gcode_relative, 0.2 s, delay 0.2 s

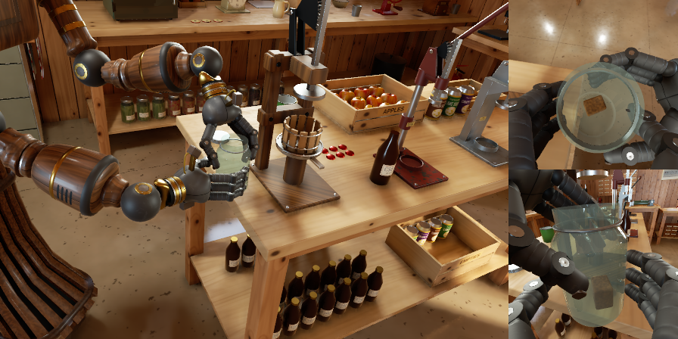R 713 54 158, 43 90 -11, 90 -42 3, 83, tips 0 -56 145, 23 45 147, 0 45 147, -23 45 147. L 719 75 185, 52 -43 -74, -64 -77 0, 72, tips 0 48 144, 23 -36 146, 0 -41 146, -23 -38 146. Camera 964 -670 694, -21 80 -56, 94 31 10

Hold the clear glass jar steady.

T1 G91 G1 X0.0 Y0.0 Z0.0 A0.0 B0.0 C0.0 S59.9
T1 M100 (thumb) 0.0 -4.8 1.6
T1 M100 (index) 0.0 7.2 0.2
T1 M100 (middle) 0.0 6.7 0.2
T1 M100 (ring) 0.0 6.2 0.2
T2 G91 G1 X0.0 Y0.0 Z0.0 A0.0 B0.0 C0.0 S56.8
